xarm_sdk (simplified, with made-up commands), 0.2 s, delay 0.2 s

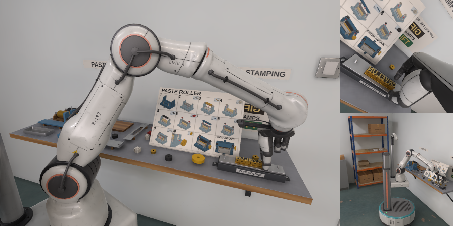R 583 -385 61, 8 -8 -99, 95 30 5, 23, tips 21 36 176, 22 97 178, 9 62 104, -14 57 92, -30 55 84. Base. Camera -119 -447 452, 76 56 -33, 60 -80 2
arm.set_servo_cartesian([583.5, -385.2, 60.8, 176.8, 6.1, 106.9])
arm.set_gripper_position(141)
arm.move_thumb(21.4, 35.7, 176.1)
arm.move_index(21.5, 97.1, 178.1)
arm.move_middle(9.0, 61.9, 103.8)
arm.move_ring(-14.0, 56.8, 92.5)
arm.move_little(-30.5, 55.3, 84.0)
base.move(0.0, 0.0, 0.0)

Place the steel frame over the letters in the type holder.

arm.set_servo_cartesian([584.0, -385.1, 101.9, 176.7, 5.4, 97.7])
arm.move_thumb(21.4, 35.5, 176.1)
arm.move_index(21.3, 96.6, 178.1)
arm.move_middle(9.1, 62.3, 105.2)
arm.move_ring(-14.1, 57.0, 93.8)
arm.move_little(-30.3, 55.6, 83.9)
base.move(0.0, -0.1, 0.0)
